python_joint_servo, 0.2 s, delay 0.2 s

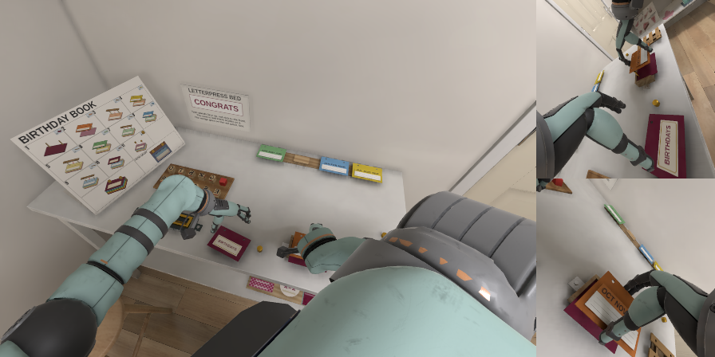R joints -23 46 -29 136 28 -118 136, 197 -334 874, -4 0 -100, 55 -84 -2, 72, tips 13 -6 105, 18 79 105, 4 79 105. L joints 59 -8 -58 46 98 -72 -41, 379 -193 904, 0 0 -100, 34 94 0, 81, tips 13 10 103, 18 -89 104, 3 -90 105. Torso joints 371. Base. Head -40 49. Camera 62 -52 1499, 49 -42 -76, -64 -77 1
right.servo_j([-0.403, 0.797, -0.511, 2.374, 0.489, -2.062, 2.380])
right.gripper.move(0.072)
right.move_thumb(0.013, -0.006, 0.105)
right.move_index(0.018, 0.079, 0.105)
right.move_middle(0.004, 0.079, 0.105)
left.servo_j([1.036, -0.148, -1.011, 0.803, 1.705, -1.256, -0.709])
left.gripper.move(0.081)
left.move_thumb(0.013, 0.010, 0.103)
left.move_index(0.018, -0.089, 0.104)
left.move_middle(0.003, -0.090, 0.105)
torso.move(0.371)
base.move(0.000, 0.000, 0.000)
head.move(-0.698, 0.850)

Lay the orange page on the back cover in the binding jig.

right.servo_j([-0.397, 0.795, -0.513, 2.366, 0.491, -2.058, 2.378])
right.gripper.move(0.057)
right.move_thumb(0.013, -0.001, 0.106)
right.move_index(0.018, 0.076, 0.106)
right.move_middle(0.004, 0.077, 0.106)
head.move(-0.697, 0.851)
